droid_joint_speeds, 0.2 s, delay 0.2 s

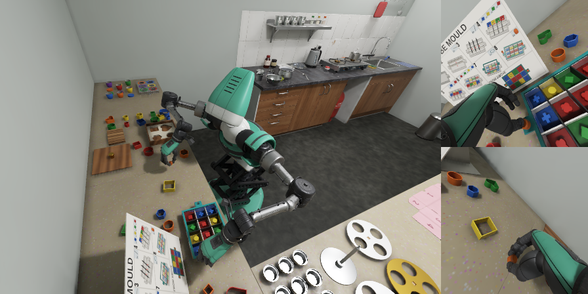R joints 127 43 -91 127 70 -87 84, 496 -61 73, -1 0 -100, 100 1 -1, 10, tips 15 34 124, 24 58 125, 6 60 125, -10 43 56, -22 42 51. L joints 114 85 -81 92 94 -66 -5, 580 463 74, -1 -1 -100, -98 20 1, 24, tips 16 -26 125, 24 -66 125, 6 -66 125, -10 -40 66, -21 -39 60. Torso joints 96. Base. Camera 773 707 854, -48 -60 -64, -81 58 7

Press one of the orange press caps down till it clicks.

[0.00, 0.00, 0.00, 0.01, 0.00, 0.00, 0.01, 1.00, 0.000, 0.000, 0.000, 0.000, 0.000, 0.000, 0.000, 0.000, 0.000, 0.000, 0.000, 0.000, 0.000, 0.000, 0.000, 0.00, 0.01, 0.00, 0.01, 0.00, 0.00, 0.00, 0.74, 0.000, 0.000, 0.000, 0.000, 0.000, 0.000, 0.000, 0.000, 0.000, 0.000, 0.000, 0.000, 0.000, 0.000, 0.000, 0.001, -0.002, -0.001, 0.00]
